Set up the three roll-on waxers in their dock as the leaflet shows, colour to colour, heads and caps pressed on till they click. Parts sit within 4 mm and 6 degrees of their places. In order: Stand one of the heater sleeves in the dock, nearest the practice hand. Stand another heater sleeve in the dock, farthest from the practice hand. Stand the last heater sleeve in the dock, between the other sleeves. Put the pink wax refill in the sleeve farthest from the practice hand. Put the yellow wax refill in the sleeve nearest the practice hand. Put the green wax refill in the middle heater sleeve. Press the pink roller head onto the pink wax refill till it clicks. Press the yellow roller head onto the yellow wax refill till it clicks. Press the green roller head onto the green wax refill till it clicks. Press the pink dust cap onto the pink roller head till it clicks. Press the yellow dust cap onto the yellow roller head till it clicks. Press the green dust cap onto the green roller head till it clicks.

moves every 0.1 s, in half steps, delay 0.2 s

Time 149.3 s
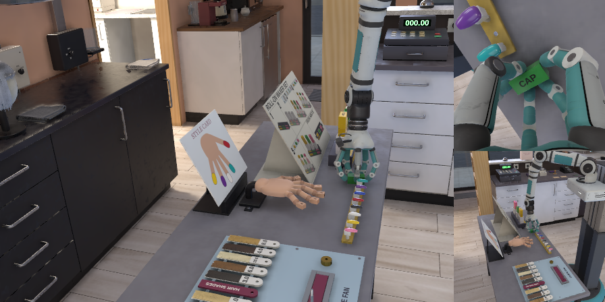C523 R593676589495596474519527595026t500479647i534489647m512517647r488517647l468490647e610516586

Rt500516492i481506492m488483488r512483488l519506491
Rt500519490i476508489m485479485r515479485l523507488
R500496500r513480486
R500482500498498501500i477507490m489480487
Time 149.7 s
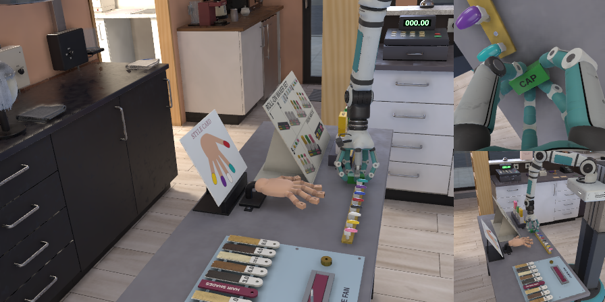C523 R593676589495596474519527595022t500481646i533490646m510516646r491516646l470491646e610516586

R500464503496494501500t500518491i476506489m491480487r509480487l523507489
R498432514490480503500t500518490i475507488m492479487r508479487l524507488
R497402527485462506500
R509386543482446506500t500520489i473507487m492477485r509477485l526507486
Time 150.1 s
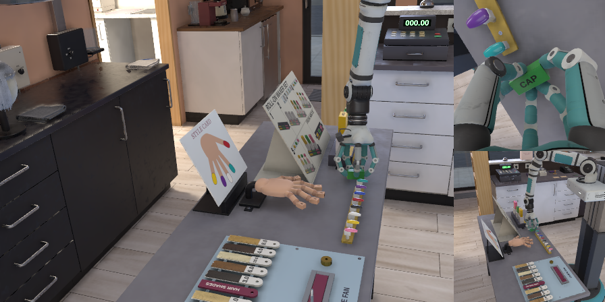C523 R592668590495595470512531594019t500481646i532490646m507516645r493516645l470491646e611510586

R523384555481438501500t500522487i470508484m490475482r510475482l529508483
R531384567485434503500t500523486i469509483m490473481r510473481l531508482
R531390574489432508500
R523406587497430512500m491473481l530508483
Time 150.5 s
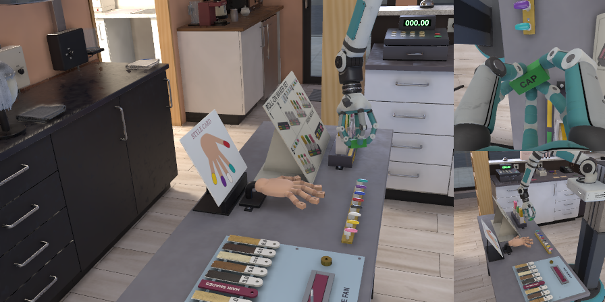C523 R596643602508591459470541586019t500481646i532490646m507515645r493515645l471491646e617497584

R511426601505430516500
R502454615509432513500m492473482r509473482
R495476627516438508500
R491494625520448503500
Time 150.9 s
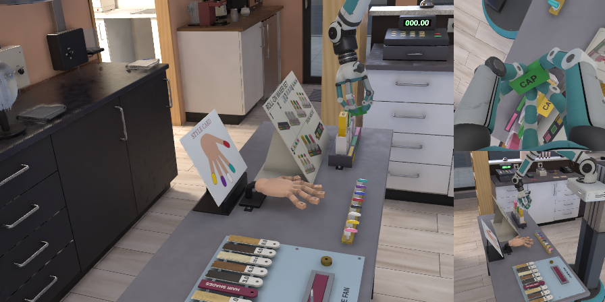C523 R599627624518593468427535559019t500481646i532490646m507515645r493515645l471491646e621493584

R492504612519456499500i468509483m493473482r507473482
R494512583515468497500
R496516552513480498500
R496512522i468509482m494472482r506472482l530509482
